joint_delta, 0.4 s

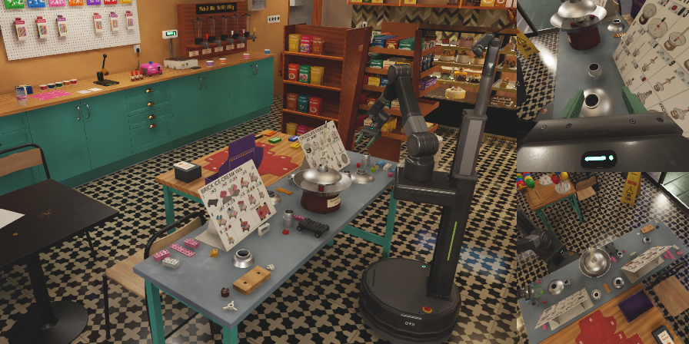R joints 61 53 79 46 86 40, 366 -318 192, 42 71 -57, 86 -51 0, 70. Torso joints 531. Base. Camera 262 2199 1093, 26 -87 -41, -96 -29 0

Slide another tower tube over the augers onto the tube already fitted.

R575608336467563513500 B500500500
